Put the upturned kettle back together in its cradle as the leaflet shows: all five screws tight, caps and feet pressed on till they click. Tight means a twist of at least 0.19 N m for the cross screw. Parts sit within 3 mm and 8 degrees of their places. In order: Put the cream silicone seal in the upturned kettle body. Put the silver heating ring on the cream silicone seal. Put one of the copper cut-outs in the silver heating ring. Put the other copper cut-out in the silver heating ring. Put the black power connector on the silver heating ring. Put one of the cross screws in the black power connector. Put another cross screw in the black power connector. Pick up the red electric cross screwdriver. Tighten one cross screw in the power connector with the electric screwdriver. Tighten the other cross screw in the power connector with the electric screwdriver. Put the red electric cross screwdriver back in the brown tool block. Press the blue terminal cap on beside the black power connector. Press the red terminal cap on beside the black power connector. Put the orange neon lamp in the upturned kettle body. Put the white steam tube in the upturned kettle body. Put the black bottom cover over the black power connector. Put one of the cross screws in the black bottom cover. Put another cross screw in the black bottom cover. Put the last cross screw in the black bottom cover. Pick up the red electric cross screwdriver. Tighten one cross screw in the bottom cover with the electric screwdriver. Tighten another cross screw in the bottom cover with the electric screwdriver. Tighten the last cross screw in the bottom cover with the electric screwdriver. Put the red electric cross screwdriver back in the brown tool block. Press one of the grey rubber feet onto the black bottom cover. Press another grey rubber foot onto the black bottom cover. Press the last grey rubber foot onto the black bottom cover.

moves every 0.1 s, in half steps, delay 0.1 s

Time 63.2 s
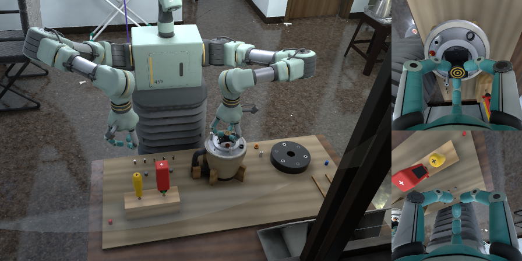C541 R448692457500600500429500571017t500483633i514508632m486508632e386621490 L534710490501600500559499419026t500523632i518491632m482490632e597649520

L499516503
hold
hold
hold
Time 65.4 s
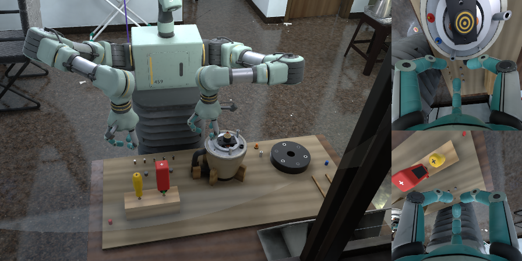C541 R447692456500600500429500571017t500483633i514508632m486508632e386621490 L507711494502600500545499411043t500530633i525486633m474485633e576648502

L366562528499524503500
L369566528499524503500e364542439
L370570526501524502500
L374576525501524502500
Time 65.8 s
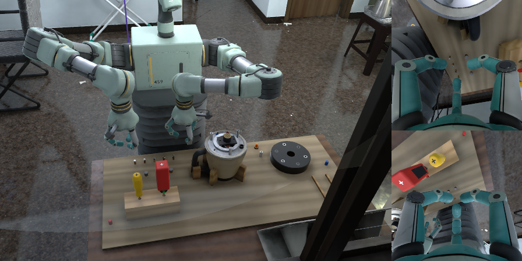C541 R447692457500600500429500571017t500483633i514508632m486508632e386621490 L486722498501600500533500406043t500530633i525486633m474485633e555655491

L380582524501522502500
L389586523499520503500
L409588520498516501500
L430584516498514501500
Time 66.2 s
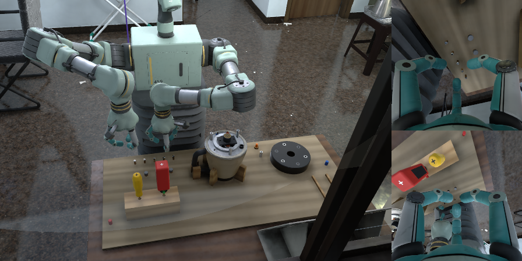C541 R447692457500600500429500571017t500483633i514508632m486508632e386621490 L468735500501600501522500402043t500530633i525486633m474485633e535664486

L455570512
L477552508
L490532504
hold
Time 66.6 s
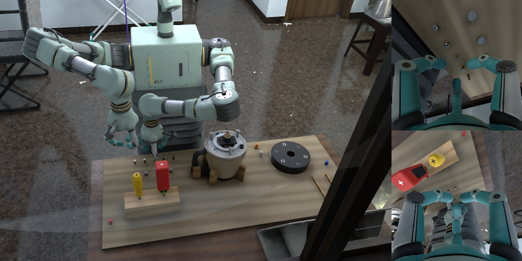C541 R447692457500600500429500571017t500483633i514508632m486508632e386621490 L462744501501600500518500402043t500530633i525486633m474485633e528671486

hold
hold
hold
hold
hold
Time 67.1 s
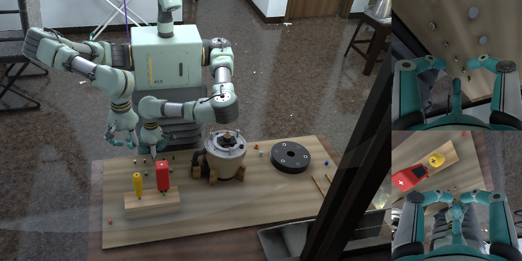C541 R447692457500600500429500571017t500483633i514508632m486508632e386621490 L462746501501600500518500402043t500530633i525486633m474485633e528672486

hold
hold
hold
L504498502
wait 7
L502516503t500494500i495502500m504502500
L505534504
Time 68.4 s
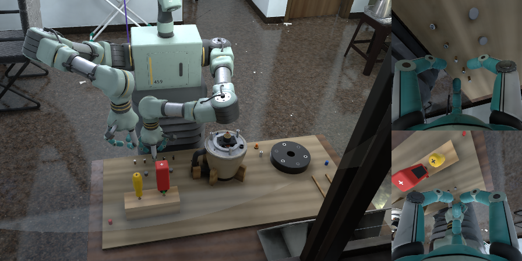C541 R447692457500600500429500571017t500483633i514508632m486508632e386621490 L462747501501600500518500402038t500526633i523487633m476486633e528672486

L505546504501502502500t500495500i495502500m504502500
L503544505t500497500i496503500m504502500
L504530502t500497500i496503500m504502500
Lt500497500i496503500m504502500
